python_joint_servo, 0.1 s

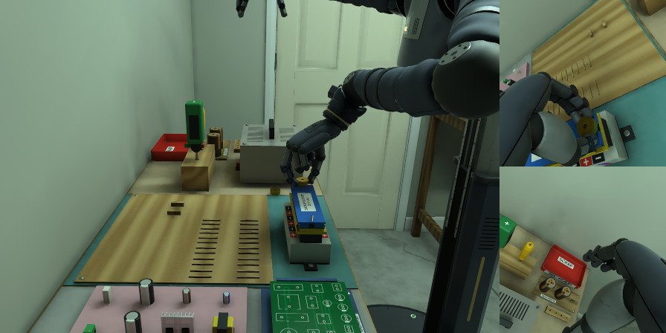R joints 100 47 -71 121 -106 98 -110, 485 -156 437, 0 0 -100, 100 0 0, 96, tips 15 -12 123, 21 106 124, 4 106 125, -13 107 122, -28 104 102. L joints 45 61 -87 136 11 -83 95, 379 214 101, 0 0 -100, -98 -20 0, 18, tips 15 -31 124, 24 -64 125, 6 -64 125, -10 -43 56, -22 -42 51. Torso joints 838. Base. Camera 443 1026 430, 6 -93 -35, -100 -6 1
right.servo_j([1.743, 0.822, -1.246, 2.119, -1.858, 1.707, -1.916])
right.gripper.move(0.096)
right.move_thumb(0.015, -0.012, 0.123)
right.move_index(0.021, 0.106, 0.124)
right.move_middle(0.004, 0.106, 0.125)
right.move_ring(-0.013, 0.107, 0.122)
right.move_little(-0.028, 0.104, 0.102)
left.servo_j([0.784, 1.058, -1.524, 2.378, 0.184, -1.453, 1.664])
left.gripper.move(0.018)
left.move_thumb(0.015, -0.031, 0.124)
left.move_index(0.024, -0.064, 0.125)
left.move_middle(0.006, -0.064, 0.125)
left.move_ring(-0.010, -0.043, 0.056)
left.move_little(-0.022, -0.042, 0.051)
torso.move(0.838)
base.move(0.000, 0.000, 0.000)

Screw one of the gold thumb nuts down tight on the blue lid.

right.servo_j([1.743, 0.823, -1.245, 2.118, -1.858, 1.706, -1.917])
left.servo_j([0.840, 1.208, -1.564, 2.357, 0.247, -1.030, 1.302])
left.gripper.move(0.003)
left.move_thumb(0.016, -0.046, 0.119)
left.move_index(0.023, -0.056, 0.123)
left.move_middle(0.006, -0.056, 0.122)
left.move_little(-0.021, -0.041, 0.051)
